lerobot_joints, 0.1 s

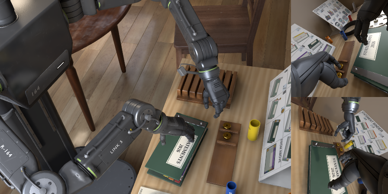R joints 59 20 -76 101 43 -65 33, 492 63 88, 0 0 -100, 71 71 0, 64, tips 12 1 105, 17 77 106, 3 78 105, -11 78 102, -23 79 90. L joints 86 54 -107 95 84 -36 12, 555 205 86, -9 -5 -99, -83 55 5, 21, tips 13 -16 104, 13 -61 105, 6 -37 62, -8 -33 55, -18 -32 50. Torso joints 688. Base. Camera 778 -466 915, -39 57 -72, 88 46 -12
{"right_j1.pos": 59.3, "right_j2.pos": 20.1, "right_j3.pos": -75.9, "right_j4.pos": 100.6, "right_j5.pos": 42.6, "right_j6.pos": -65.4, "right_j7.pos": 33.1, "right_grip.pos": 80, "right_thumb_x.pos": 12.3, "right_thumb_y.pos": 0.9, "right_thumb_z.pos": 104.8, "right_index_x.pos": 17.4, "right_index_y.pos": 77.5, "right_index_z.pos": 105.7, "right_middle_x.pos": 3.0, "right_middle_y.pos": 78.1, "right_middle_z.pos": 105.4, "right_ring_x.pos": -10.9, "right_ring_y.pos": 78.1, "right_ring_z.pos": 102.5, "right_little_x.pos": -23.4, "right_little_y.pos": 79.1, "right_little_z.pos": 89.9, "left_j1.pos": 86.5, "left_j2.pos": 53.7, "left_j3.pos": -107.1, "left_j4.pos": 95.3, "left_j5.pos": 84.2, "left_j6.pos": -35.8, "left_j7.pos": 12.1, "left_grip.pos": 26, "left_thumb_x.pos": 13.0, "left_thumb_y.pos": -15.7, "left_thumb_z.pos": 104.2, "left_index_x.pos": 12.8, "left_index_y.pos": -61.4, "left_index_z.pos": 104.9, "left_middle_x.pos": 5.5, "left_middle_y.pos": -36.7, "left_middle_z.pos": 61.6, "left_ring_x.pos": -8.4, "left_ring_y.pos": -33.4, "left_ring_z.pos": 54.9, "left_little_x.pos": -18.1, "left_little_y.pos": -32.5, "left_little_z.pos": 49.6, "t1.pos": 688.1, "forward.pos": 0.0, "left.pos": 0.0, "turn_left.pos": 0.0}

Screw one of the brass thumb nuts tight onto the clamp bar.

{"right_j1.pos": 59.3, "right_j2.pos": 20.1, "right_j3.pos": -75.9, "right_j4.pos": 100.6, "right_j5.pos": 42.6, "right_j6.pos": -65.4, "right_j7.pos": 33.1, "right_grip.pos": 80, "right_thumb_x.pos": 12.4, "right_thumb_y.pos": 0.9, "right_thumb_z.pos": 104.9, "right_index_x.pos": 17.3, "right_index_y.pos": 77.3, "right_index_z.pos": 105.7, "right_middle_x.pos": 3.0, "right_middle_y.pos": 78.1, "right_middle_z.pos": 105.4, "right_ring_x.pos": -10.9, "right_ring_y.pos": 78.2, "right_ring_z.pos": 102.5, "right_little_x.pos": -23.3, "right_little_y.pos": 79.1, "right_little_z.pos": 89.9, "left_j1.pos": 85.5, "left_j2.pos": 51.3, "left_j3.pos": -107.3, "left_j4.pos": 96.3, "left_j5.pos": 59.5, "left_j6.pos": -40.8, "left_j7.pos": 48.3, "left_grip.pos": 30, "left_thumb_x.pos": 13.0, "left_thumb_y.pos": -13.9, "left_thumb_z.pos": 104.5, "left_index_x.pos": 12.8, "left_index_y.pos": -64.1, "left_index_z.pos": 105.0, "left_middle_x.pos": 5.5, "left_middle_y.pos": -37.2, "left_middle_z.pos": 62.4, "left_ring_x.pos": -8.4, "left_ring_y.pos": -33.5, "left_ring_z.pos": 55.8, "left_little_x.pos": -17.9, "left_little_y.pos": -32.1, "left_little_z.pos": 50.2, "t1.pos": 688.0, "forward.pos": 0.0, "left.pos": 0.1, "turn_left.pos": 0.0}
